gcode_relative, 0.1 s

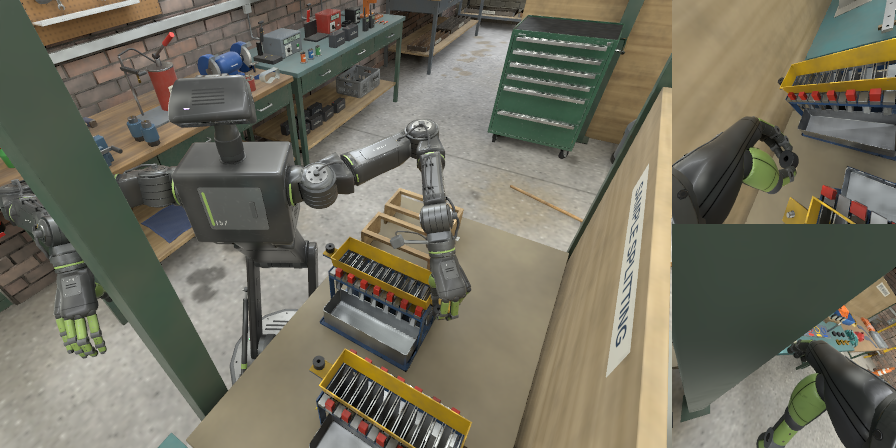R 402 -228 340, 0 0 -100, 94 35 0, 96, tips 15 -22 117, 21 116 118, 4 117 119, -12 117 115, -28 114 95. L 292 520 268, 0 -1 -100, -95 -31 0, 19, tips 15 -31 124, 24 -65 125, 5 -64 125, -10 -42 56, -22 -42 51. Base. Camera 834 338 1024, -74 -7 -67, -6 100 -5

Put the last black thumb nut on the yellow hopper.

T2 G91 G1 X-18.7 Y11.9 Z-1.3 A-0.1 B0.0 C-1.5 S3.9
